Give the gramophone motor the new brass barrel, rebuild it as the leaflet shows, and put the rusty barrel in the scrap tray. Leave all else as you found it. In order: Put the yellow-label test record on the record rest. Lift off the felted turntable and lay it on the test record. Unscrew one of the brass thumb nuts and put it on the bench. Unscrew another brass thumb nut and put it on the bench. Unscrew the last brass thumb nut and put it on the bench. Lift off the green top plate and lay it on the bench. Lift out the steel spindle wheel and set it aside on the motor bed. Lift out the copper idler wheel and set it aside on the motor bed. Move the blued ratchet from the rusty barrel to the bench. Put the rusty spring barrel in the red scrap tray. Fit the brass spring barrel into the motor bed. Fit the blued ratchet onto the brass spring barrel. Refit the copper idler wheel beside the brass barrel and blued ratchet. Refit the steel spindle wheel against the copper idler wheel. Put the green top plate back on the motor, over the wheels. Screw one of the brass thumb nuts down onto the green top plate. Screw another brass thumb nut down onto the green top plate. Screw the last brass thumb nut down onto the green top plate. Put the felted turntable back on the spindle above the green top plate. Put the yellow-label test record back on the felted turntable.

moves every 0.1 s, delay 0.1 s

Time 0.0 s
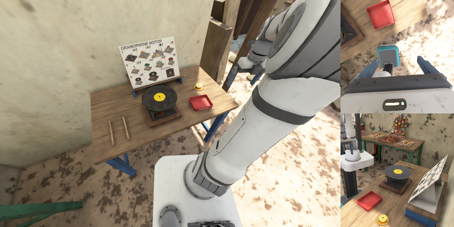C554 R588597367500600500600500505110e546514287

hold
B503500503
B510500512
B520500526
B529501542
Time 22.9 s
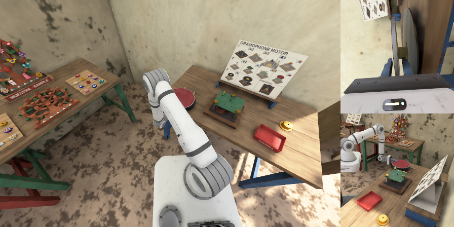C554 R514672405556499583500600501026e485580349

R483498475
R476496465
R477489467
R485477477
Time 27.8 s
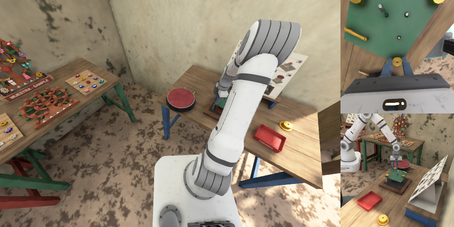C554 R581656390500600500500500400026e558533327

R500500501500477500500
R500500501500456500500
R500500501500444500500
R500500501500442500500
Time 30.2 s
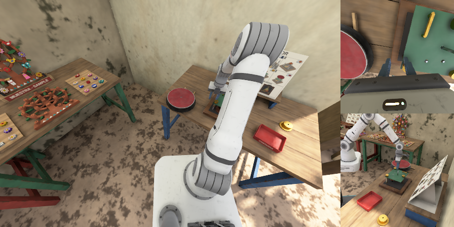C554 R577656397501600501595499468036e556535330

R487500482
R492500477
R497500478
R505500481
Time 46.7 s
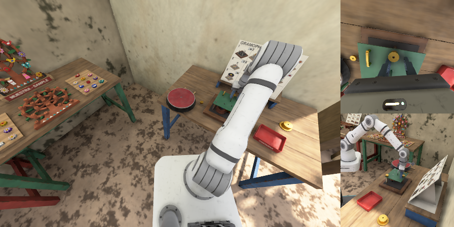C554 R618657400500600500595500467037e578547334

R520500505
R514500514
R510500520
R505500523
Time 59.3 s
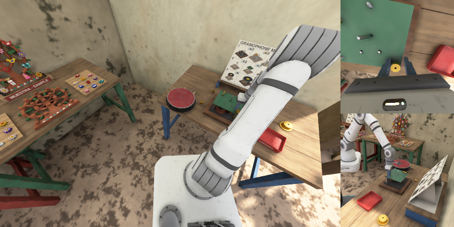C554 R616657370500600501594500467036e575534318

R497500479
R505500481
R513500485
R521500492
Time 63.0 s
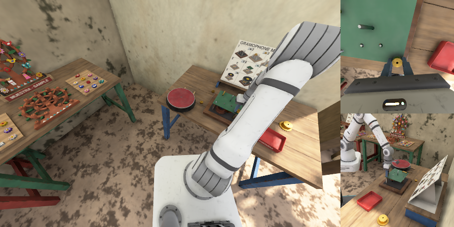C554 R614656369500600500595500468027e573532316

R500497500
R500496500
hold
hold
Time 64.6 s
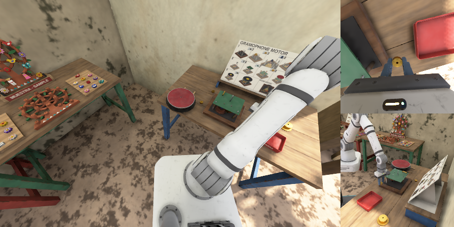C554 R635667354500600500563500422026e588538314

R502541499500502500500
R500529500
R499516500
R499506500
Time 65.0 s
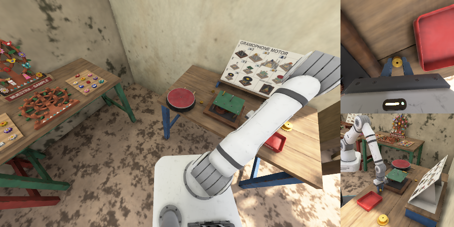C554 R636683353500600500559500419026e595548319

R500502500
hold
hold
R500501500500500500511
hold
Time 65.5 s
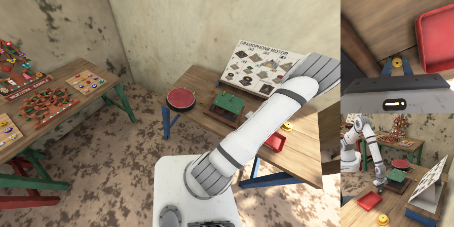C554 R636685353500600500559500419026e596549319

hold
hold
R500494500
R500486500
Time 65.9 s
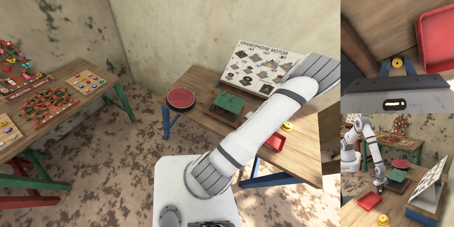C554 R636685353500600500559500419037e596549319

R500474500
R500463499
R499457501
R496457505500499500500
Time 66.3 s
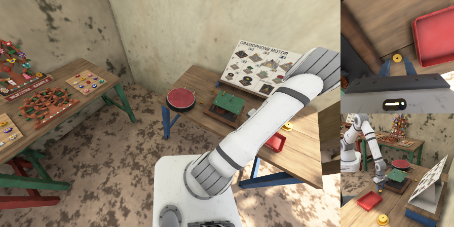C554 R636678353500600500559500419037e592543316

R492461512500497500488
R487465519500496500500
R482471527500495500500
R477476535500494500500
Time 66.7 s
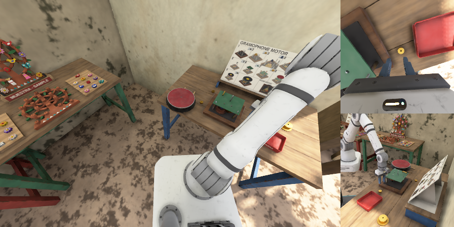C554 R633659357500600500561500421029e584535312

R473479540499493500500
R471480542499492501500
R471481543500492501500
R471482543501492500500
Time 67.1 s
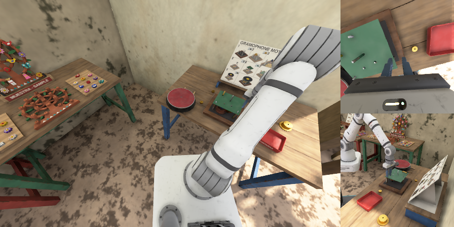C554 R624651371501600500568499426025e576533317

R471482543501492500500
R470481543500492500500
R471482543500493501500
R472485542500493501500
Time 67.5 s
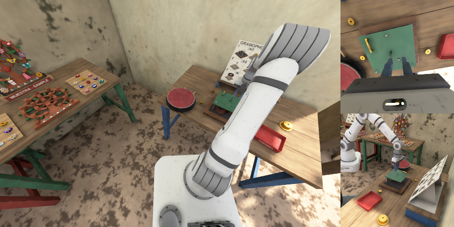C554 R610642391500600500577499436025e569534323

R476494536501493500500
R482509527501495500500
R489522516500497500500
R496530508
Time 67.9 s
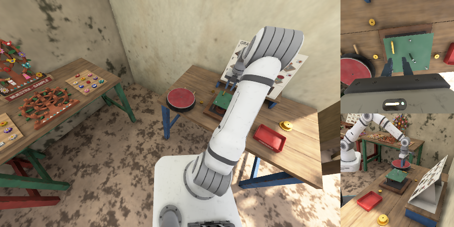C554 R600640406500600500582500443025e565538330

R499525503
R499514500
hold
hold
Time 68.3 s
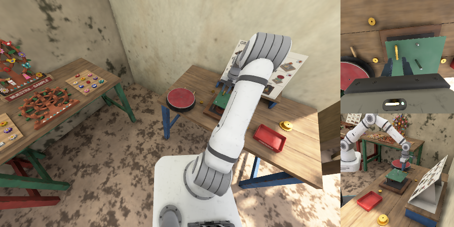C554 R599649408500600500583500444025e566543335

hold
R501510499
R500520499
R500523500500499500500
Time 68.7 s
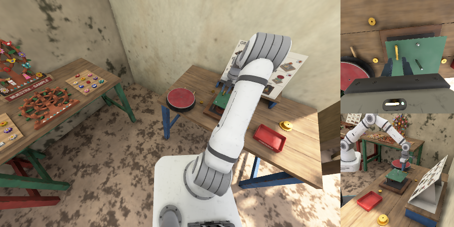C554 R599650408500600500583500444025e566543335

R500517500
R500509500
hold
R500500500
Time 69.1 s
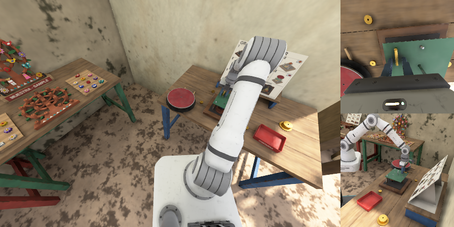C554 R599658407500600500583500445025e567546338

R500499500500500500474
hold
R500500500
hold
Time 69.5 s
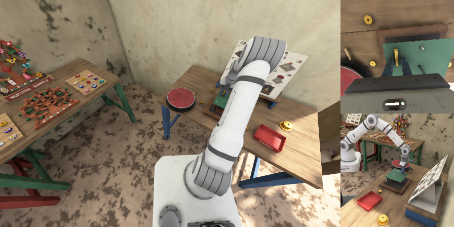C554 R599658408500600500583500445017e567546338

hold
hold
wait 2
R500493500
R500485499
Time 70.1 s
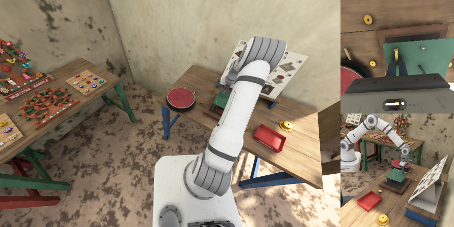C554 R599658407500600500583500445008e567546338

R501474499500500500500
R500467499
R500463500
R501465499
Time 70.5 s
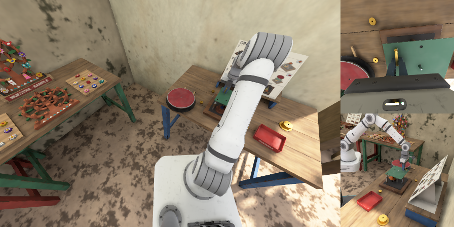C554 R599649407500600501583501445008e566542334

R508471498
R517479497
R531490494
R543499492
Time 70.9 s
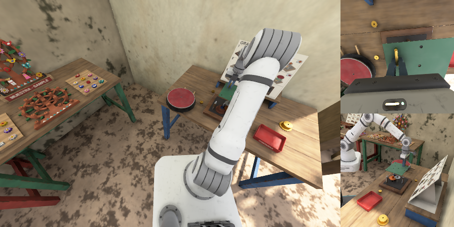C554 R602638407500600501583501445008e566539331

R550506491
R552508491
R552509490
R553508490
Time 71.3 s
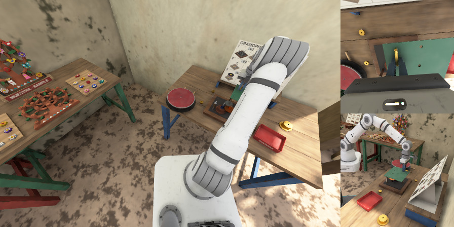C554 R621640404499600500583501445008e576544331

R553508490
R552508490499501499500
R552509490
R551510490
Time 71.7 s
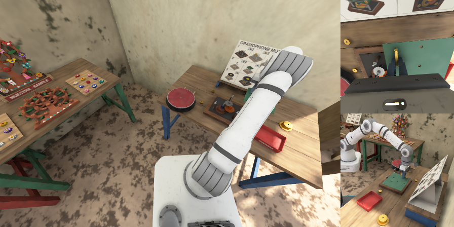C554 R643644400499600500583501444008e588553332

R545515492
R535522493
R521534496
R510544498
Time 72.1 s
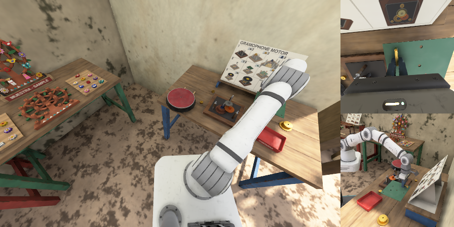C554 R663652397500600500583500444008e599567333

R503551500
R500552500
R499548500
R499541499
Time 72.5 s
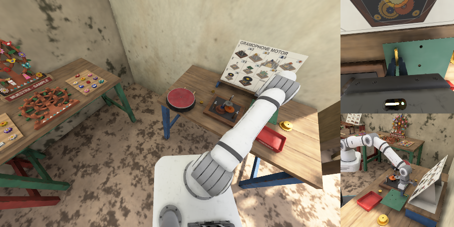C554 R664674397500600500583500444008e603577336

R500527499
R500515499
R500504500
hold
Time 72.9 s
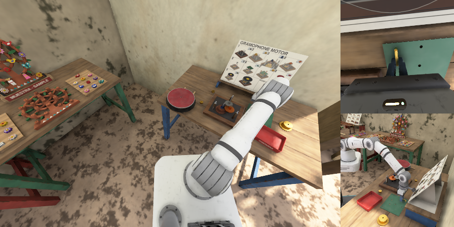C554 R664684397500600500583500444008e605585337

hold
hold
R500500499501500500514
hold
hold
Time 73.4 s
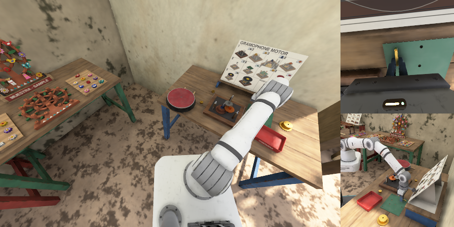C554 R664685397500600500583500444008e605585337

hold
hold
hold
R500494500
R499483500
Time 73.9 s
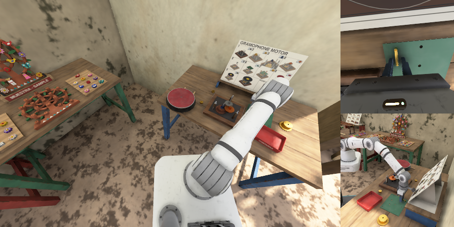C554 R664685397500600500583500444022e605585337

R493473500500500500512
R482467499
R471466498
R462467498
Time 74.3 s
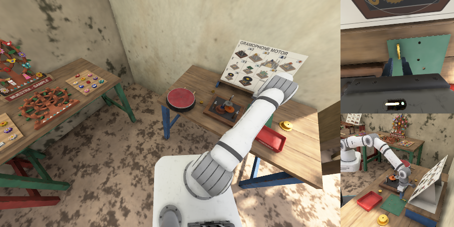C554 R663677397500600501583500444023e602576336

R458468498
R457469498
R457469498
R457469498
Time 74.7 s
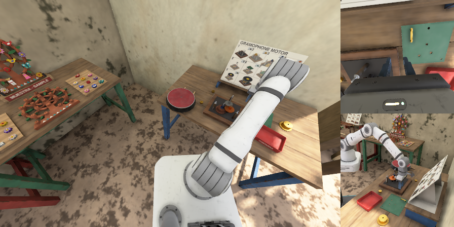C554 R645662396501600501583500444034e592558333

R458468498
R458469498
R458469498
R457470498
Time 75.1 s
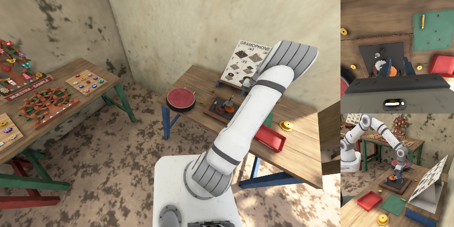C554 R630650395501600501583500444034e580544329

R462478498
R469492498
R480513499
R490532500
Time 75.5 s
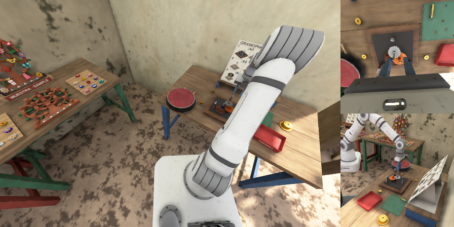C554 R612640394501600501583500444034e570535324

R497540500
R500534500
R500521500
R500509499
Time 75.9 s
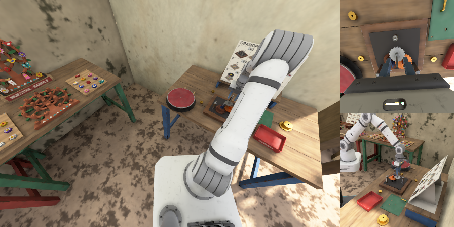C554 R609654393500600500583500444034e571540329

R500502500500500500500
hold
hold
R500509500
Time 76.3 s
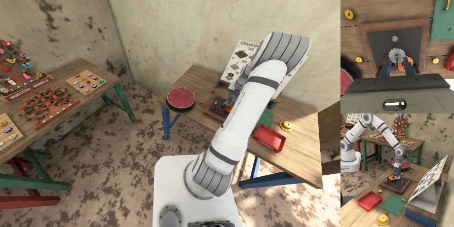C554 R609656393500600500583500444034e572541330

R501517500
R500518500
R500510500
R500504499
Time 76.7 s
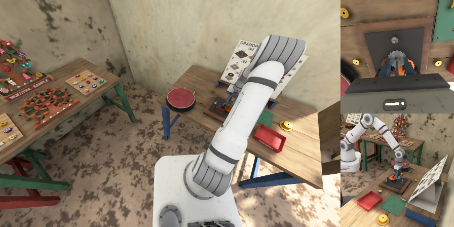C554 R609662393500600500583500444034e573543331

R500501500
hold
R500500500500500500466
hold
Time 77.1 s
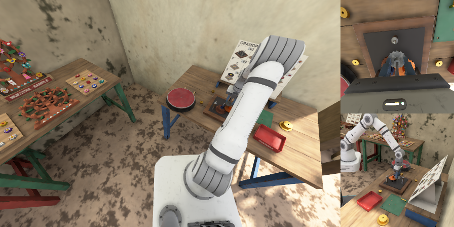C554 R609663394500600500583500444034e573544332

hold
hold
hold
hold
R500498500
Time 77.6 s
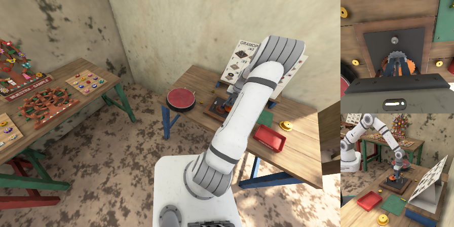C554 R609663394500600500583500444017e573544332

R500490500
R500480500
R500467499
R500458499
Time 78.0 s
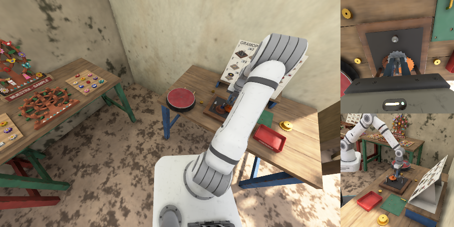C554 R609658394500600500583500444017e572542331

R500452500
R500452500
R500453500
R500455500
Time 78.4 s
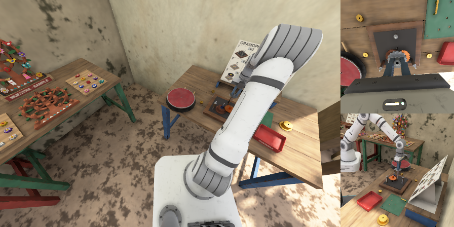C554 R609639394500600500583500444017e569535324

R498464505
R494478512
R489499523
R486518530
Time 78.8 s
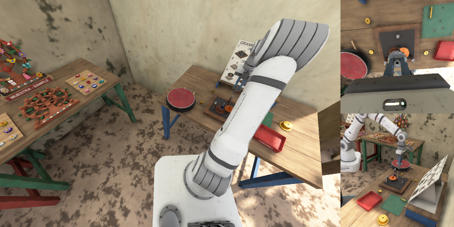C554 R608627396500600500583500444017e566532321

R486533530
R488540526
R492546516
R496550507
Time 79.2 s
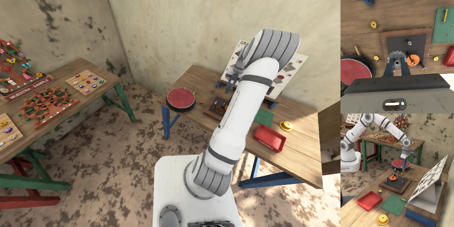C554 R602638407500600500583500444017e566540331

R500550501
R500544499
R500530499
R500516499
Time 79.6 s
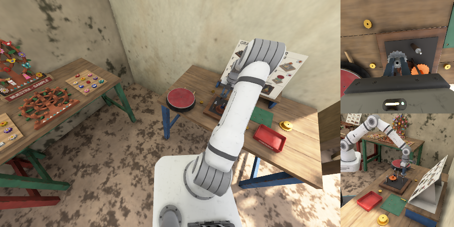C554 R601660409500600500583500444017e569548339

R500505500
hold
R500499500
hold
hold
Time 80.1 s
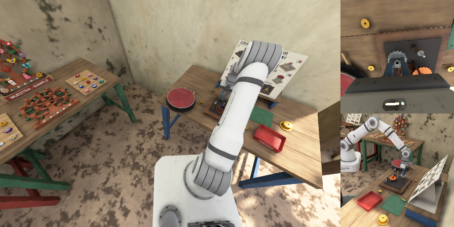C554 R601663409500600500583500444017e570550340

hold
R500500500500500500513
hold
hold
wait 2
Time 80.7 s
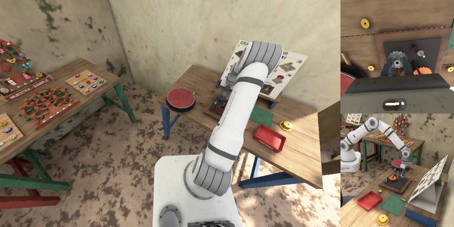C554 R602663409500600500583500444030e570550340

hold
R500495499
R500488499
R500477499
R500466499
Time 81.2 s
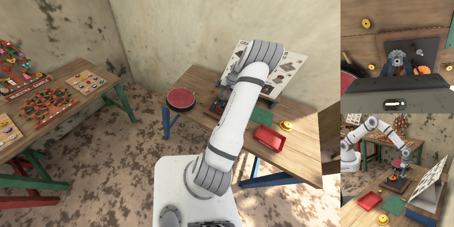C554 R601660409500600500583500444030e569549340

R501462495
R503466486
R507477474500500500504
R510486462
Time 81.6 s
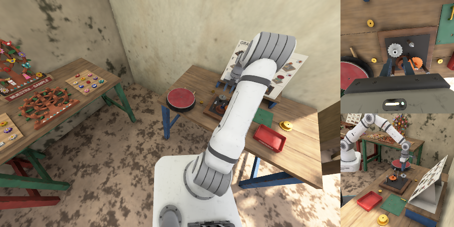C554 R602646405500600500583500444030e567542333

R511494455
R511500454
R509510462
R506524475
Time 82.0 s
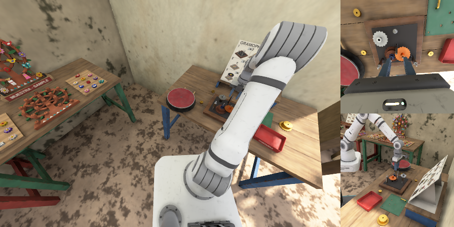C554 R607644390500600501583500444034e568533322

R504531487
R502530495
R501520499
hold
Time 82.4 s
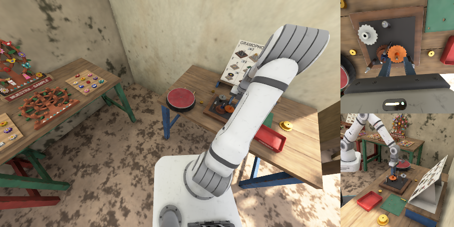C554 R608655382500600500583500444034e570535323

R500502500
hold
hold
R499510500
R499520500
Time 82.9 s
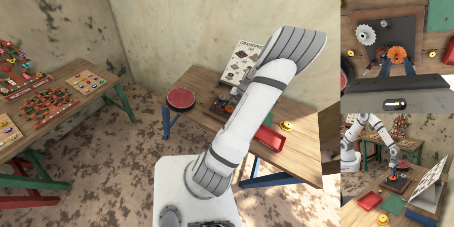C554 R608657383500600500583500444034e571536324

R499522500
R500516500
hold
R500502500
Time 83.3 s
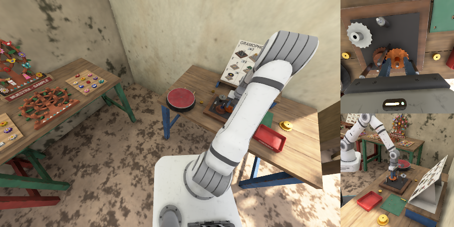C554 R608665383500600500583500444034e573539327

hold
R500500500500500500466
hold
hold
hold
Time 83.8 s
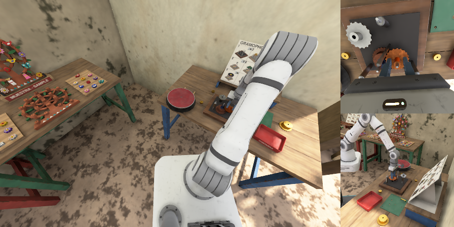C554 R608665383500600500583500444027e573540327

hold
hold
R500494500
R500485500
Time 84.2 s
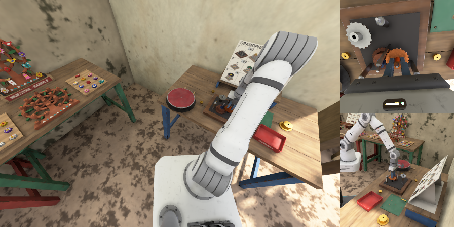C554 R608665383500600500583500444017e573540327

R500472500
R500460499
R500453500
R500451500
